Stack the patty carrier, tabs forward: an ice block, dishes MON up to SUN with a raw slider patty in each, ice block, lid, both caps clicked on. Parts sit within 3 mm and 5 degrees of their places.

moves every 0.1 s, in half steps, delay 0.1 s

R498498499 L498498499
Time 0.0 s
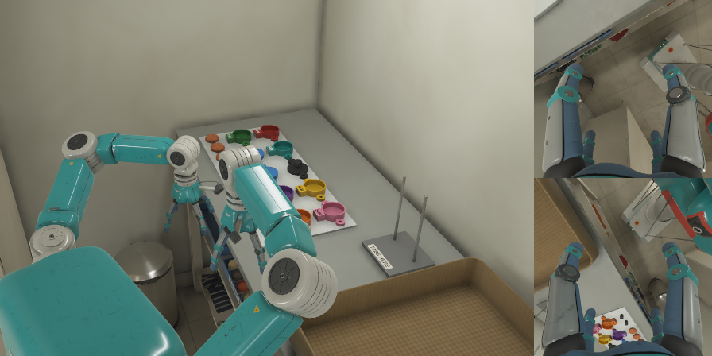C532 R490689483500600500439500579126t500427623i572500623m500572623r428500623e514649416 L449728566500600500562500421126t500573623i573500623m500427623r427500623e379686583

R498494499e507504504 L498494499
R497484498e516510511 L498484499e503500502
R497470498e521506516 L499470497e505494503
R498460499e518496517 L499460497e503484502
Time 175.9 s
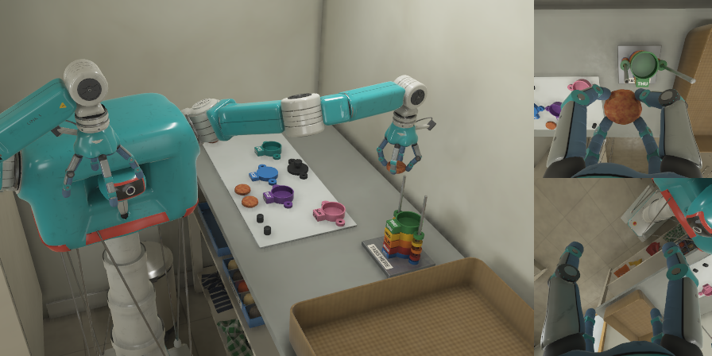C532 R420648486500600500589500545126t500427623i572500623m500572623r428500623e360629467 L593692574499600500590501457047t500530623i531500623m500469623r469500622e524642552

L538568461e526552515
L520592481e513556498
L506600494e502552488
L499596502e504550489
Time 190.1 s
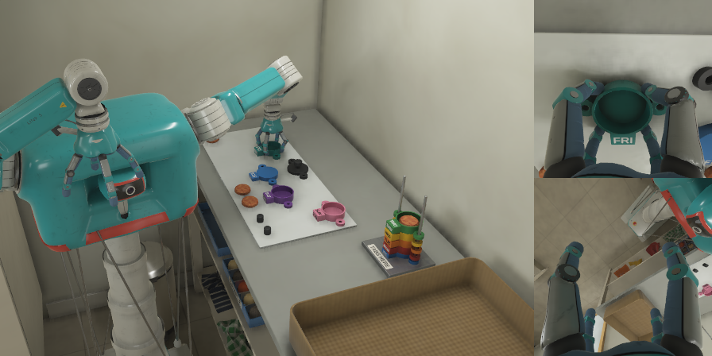C532 R420648487500600500589500545126t500427623i572500623m500572623r428500623e360629467 L509755712500600500591500458070t500541623i541500623m500457623r458500623e515659654

L508424482
L519418462
L534430439
L544448421
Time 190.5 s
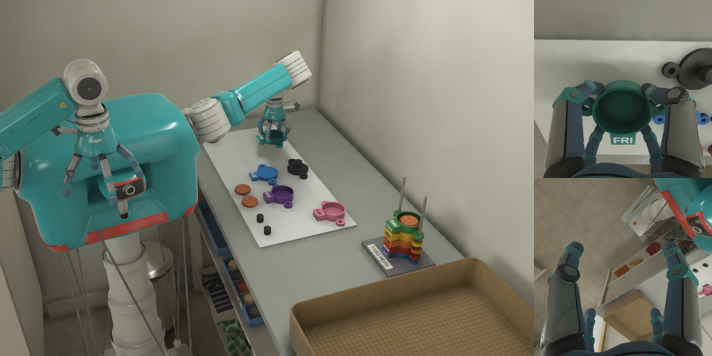C532 R420648487500600500589500545126t500427623i572500623m500572623r428500623e360629467 L513738704500600500591500458070t500541623i541500623m500457623r458500623e525650641

L546458413500502500500
L547462412
L548464410
L550464411
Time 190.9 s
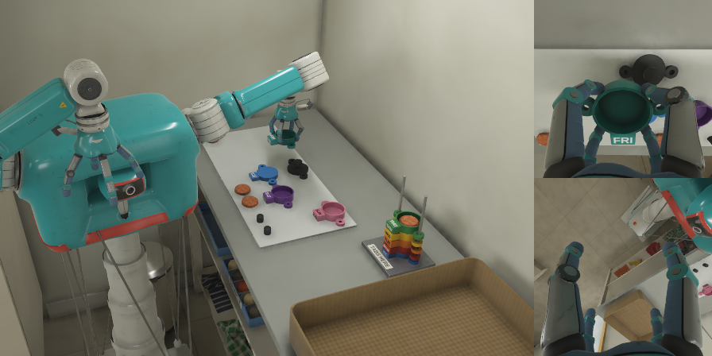C532 R420648487500600500589500545126t500427623i572500623m500572623r428500623e360629467 L524729685500600501591500457070t500541623i541500623m500457623r458500623e534644621

L549462413
L547462412
L547462412
L547462412
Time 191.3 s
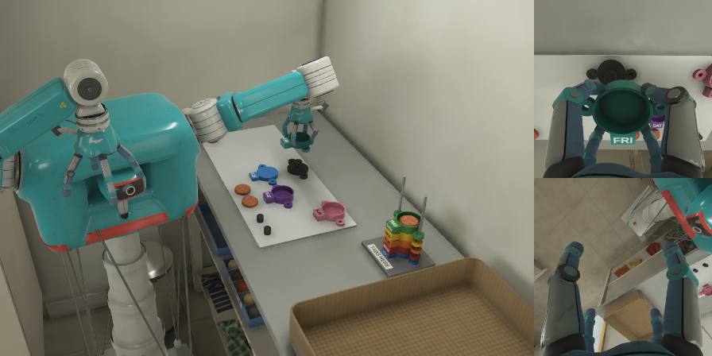C532 R420648487500600500589500545126t500427623i572500623m500572623r428500623e360629467 L535721666500600501591500457070t500541623i541500623m500457623r458500623e537639599

L547462412
L547462412
L549462413
L549462413
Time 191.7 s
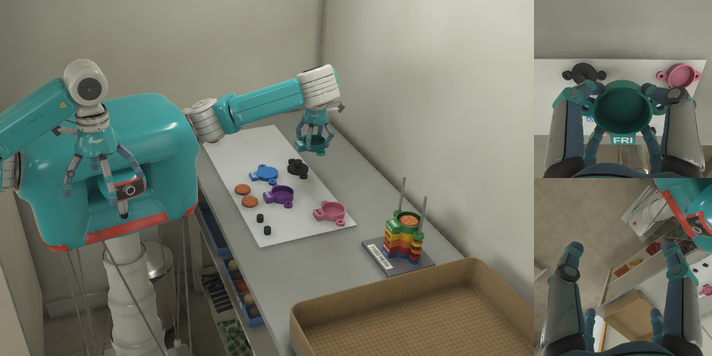C532 R420648487500600500589500545126t500427623i572500623m500572623r428500623e360629467 L544715649500600501591500457070t500540623i541500623m500457623r458500623e535637583

L547462412
L546462413
L548462414
L548462414e468496443
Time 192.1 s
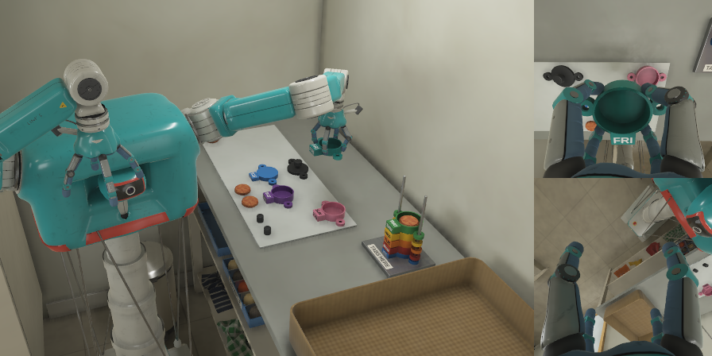C532 R420648487500600500589500545126t500427623i572500623m500572623r428500623e360629467 L556706627500600501591500458070t500540623i541500623m500457623r458500623e528637562

L547462412e466494449
L547462412
L549462413
L548464414500502500500
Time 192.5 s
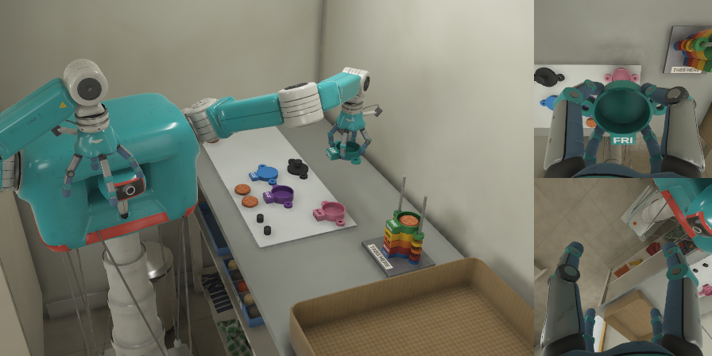C532 R420648487500600500589500545126t500427623i572500623m500572623r428500623e360629467 L566698607500600501591500457070t500540623i541500623m500457623r458500623e521637551

L547468412e480500475
L548472410
L550476411i471499492r529499492
L550482411i471499492r529499492
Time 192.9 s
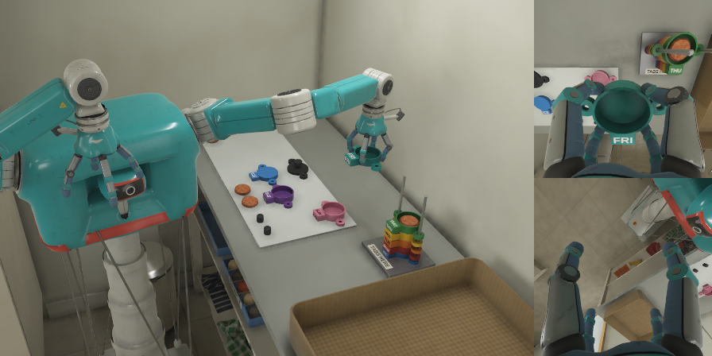C532 R420648487500600500589500545126t500427623i572500623m500572623r428500623e360629467 L575692590500600501590500457070t500540623i541500623m500457623r458500623e518637547

L551488409i471499492r529499492e503514495
L549492408i471499492r529499492e507514499
L544494417i471499492r529499492e513514505
L536498431i471499492r529499492e518516508
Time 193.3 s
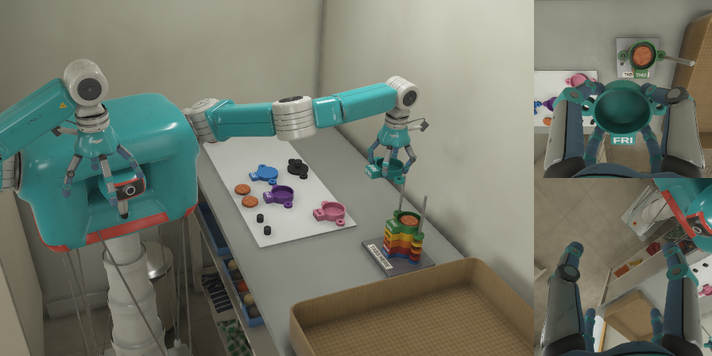C532 R420648486500600500589500545126t500427623i572500623m500572623r428500623e360629467 L588690568500600501590500457070t500540623i541500623m500457623r458500623e519642546

L525498455i471498492r529498492e512512507
L513498477i471498492r529498492e509506505
L504496493i471498492r529498492
L501496498i471498492r529498492
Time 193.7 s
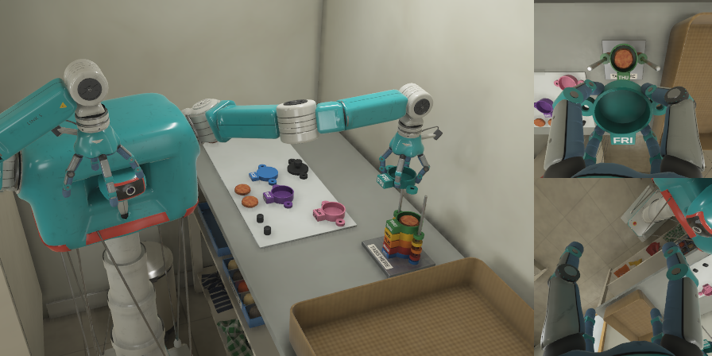C532 R420648487500600500589500545126t500427623i572500623m500572623r428500623e360629467 L591691561500600500590500457070t500540623i541500623m500457623r458500623e520643546

Li471498492r529498492
Li471498492r529498492
Li471498492r529498492
Li471498492r529498492
Li471498492r529498492
Li471498492r529498492
L498496503i471498492r529498492
Li471498492r529498492
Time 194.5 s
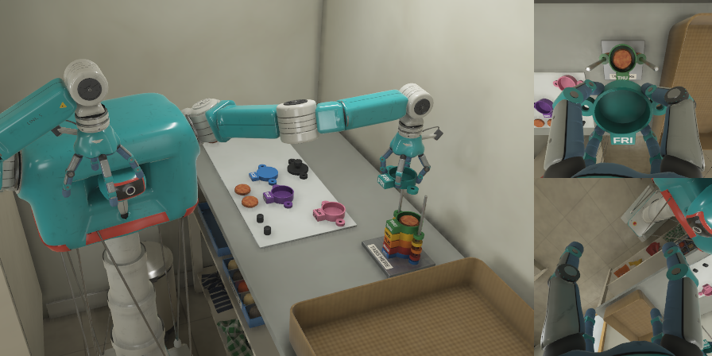C532 R420648487500600501589500545126t500427623i572500623m500572623r428500623e360629467 L592691561500600500590500457070t500540623i541500623m500457623r458500623e520643547

Li471498492r529498492
Li471498492r529498492
Li471498491m500531490r529498492
Li471498491r529498492
L510500506i471498492r529498492
L531506515500502500500i471498492r529498492
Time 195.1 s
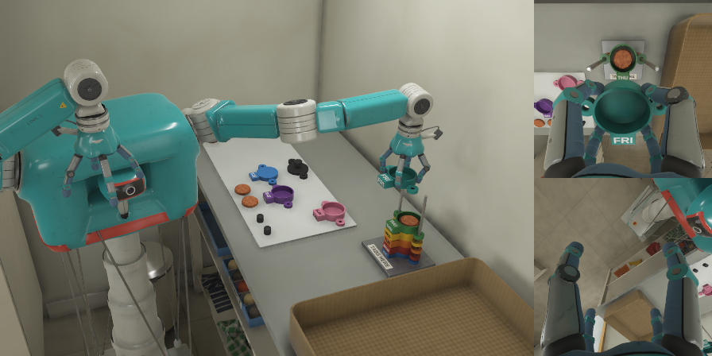C532 R420648487500600500589500545126t500427623i572500623m500572623r428500623e360629467 L592690561501600500590500457070t500541623i541500623m500457623r458500623e520643547

L545512518i471498492r529498492
L549514518499502502500i471498492r529498492
L538516514i471498492r529498492
L517518510500502500500i471498492r529498492
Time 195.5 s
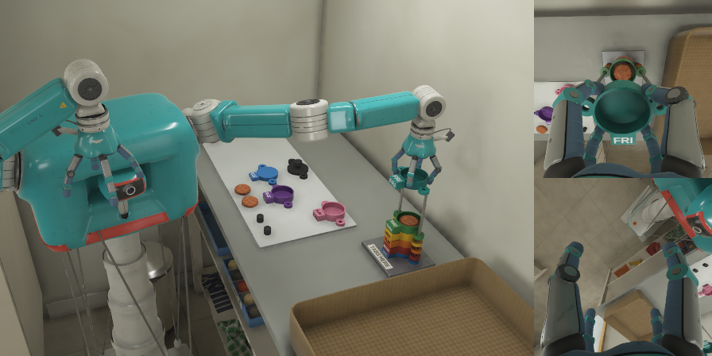C532 R420648487500600500589500545126t500427623i572500623m500572623r428500623e360629467 L602694564499600500589501455070t500541623i541500623m500457623r458500623e530649558

L505518503i471498492r529498492
L500520500i471498492r529498492
L499532502i471498492r529498492
L498550503i471498492r529498492e498520487
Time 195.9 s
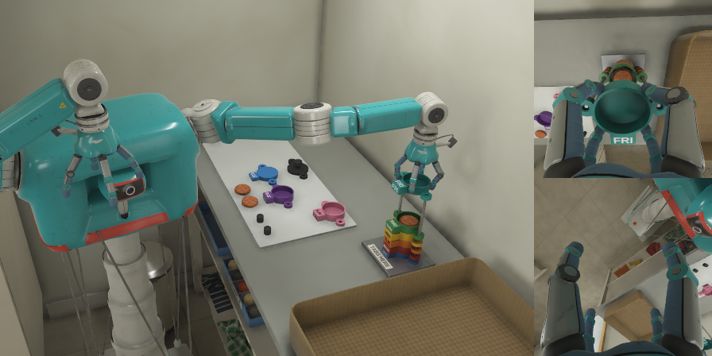C532 R420648487500600500589500545126t500427623i572500623m500572623r428500623e360629467 L603700565500600500589500455070t500541623i541500623m500457623r458500623e531652557

L499570502i471498492r529498492e500530488
L499584502i471498492r529498492e500540488
L499584502i471498492r529498492
L499566502i471498492r529498492
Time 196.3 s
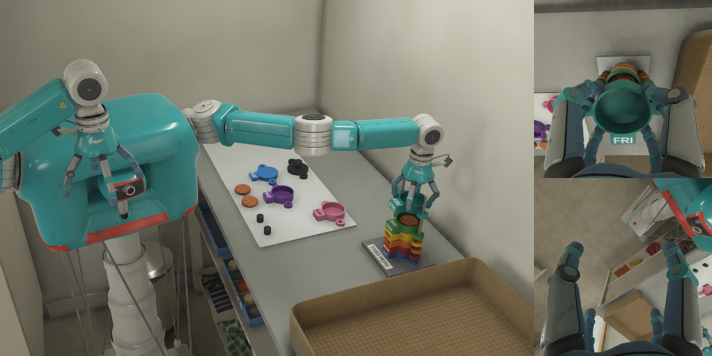C532 R420648487500600500589500545126t500427623i572500623m500572623r428500623e360629467 L603717565500600500589500455070t500541623i541500623m500457623r458500623e531660555

L499544502i471498492r529498492
L499526502i471498492r529498492
L499512502t500490498i485499497m500516497r515499497
Lt500499500i499500500m500501500r501500500
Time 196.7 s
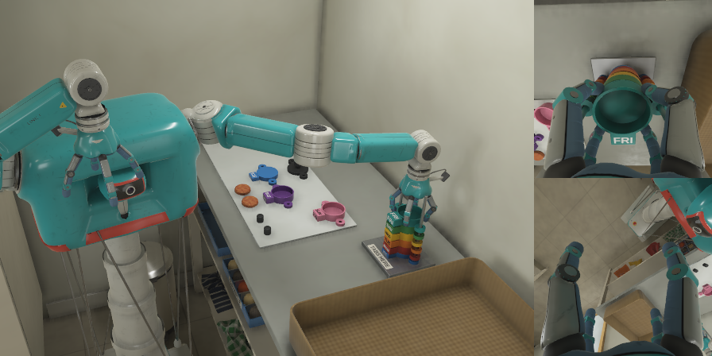C532 R420648487500600500589500545126t500427623i572500623m500572623r428500623e360629467 L603725565500600500589500455070t500541623i542500623m500457623r458500623e531664555

Lt500502500i501500500m500499500r499500500
Lt500502500i502500500m500498500r498500500
Lt500503500i503500500m500497500r497500500
Lt500507500i507500500m500494500r493500500
Li506500500r494500500
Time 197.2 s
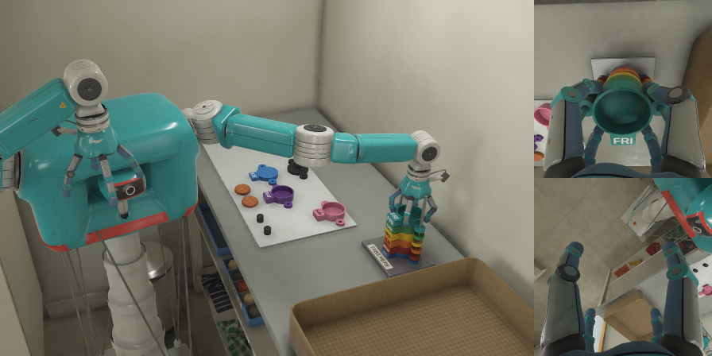C532 R420648487500600500589500545126t500427623i572500623m500572623r428500623e360629467 L603725565500600500589500455077t500544623i545500623m500454623r455500623e531664555

Li504500500m500497500r497500500
Li501500500r499500500
hold
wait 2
L499470502
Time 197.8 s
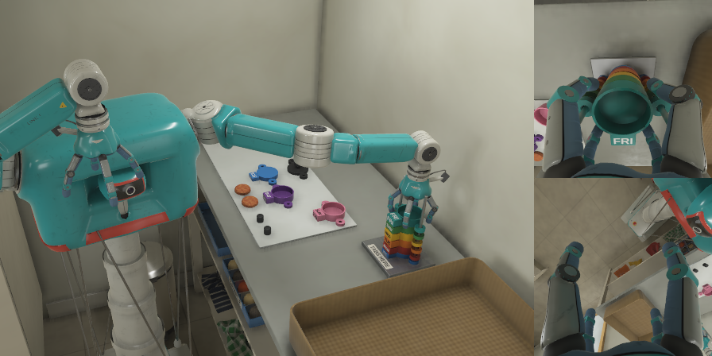C532 R420648487500600500589500545126t500427623i572500623m500572623r428500623e360629467 L603725565500600500589500455086t500550623i550500623m500450623r450500623e531664555

L499440502
L499412502
L499394502e498444512
L498388503e495436518
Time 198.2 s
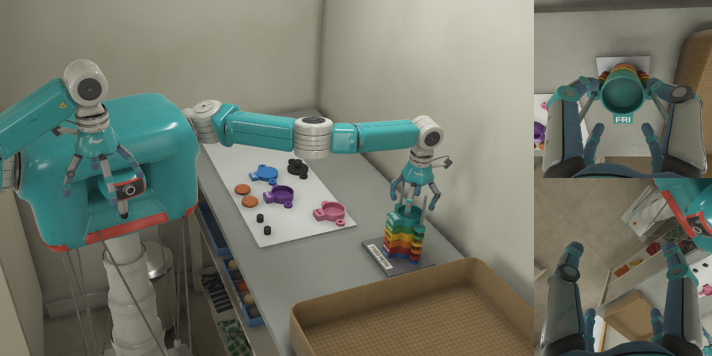C532 R420648487500600501589500545126t500427623i572500623m500572623r428500623e360629467 L603708565500600500589500455086t500550623i550500623m500450623r450500623e531656556

L491392511t500495500i496500500m500504500r505500500
L468424537i490500500m500510500
L442460564t500495500i495500500m500505500r505500500
L425482577t500495500i495500500m500505500r505500500e457462458
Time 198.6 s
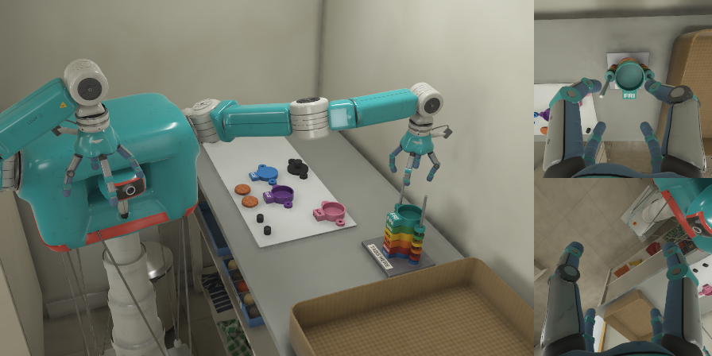C532 R420648487500600500589500545126t500427623i572500623m500572623r428500623e360629467 L596692572500600500589500455075t500545623i543500623m500456623r455500623e526645554

L422494582500498500500t500495500i496500500m500504500r505500500e464464471
L424502583t500498500i497500500m500503500r503500500
L425508584t500491499i486500498m500514498r513500498
L424512583t500496499i495500499m500505499r505500499
